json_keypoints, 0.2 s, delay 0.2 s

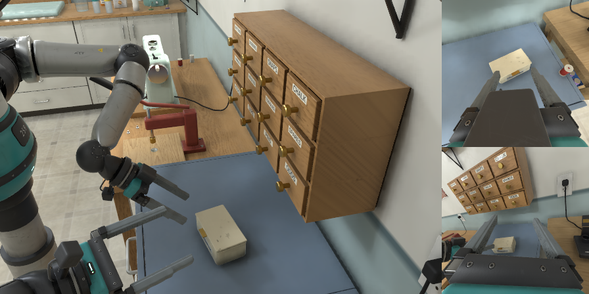R 347 -292 1147, 92 39 -7, 33 -86 -40, 80. L 381 -72 1003, 74 -16 -65, -21 -98 0, 70. Camera 346 -697 1577, 17 82 -55, 98 -22 -2
{"right": {"points": [236.8, -339.2, 1155.4, 330.3, -249.7, 1166.8, 363.6, -335.3, 1127.2]}, "left": {"points": [291.9, -52.5, 1080.8, 371.7, -116.0, 1003.3, 390.9, -28.5, 1003.1]}}

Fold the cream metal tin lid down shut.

{"done": true}
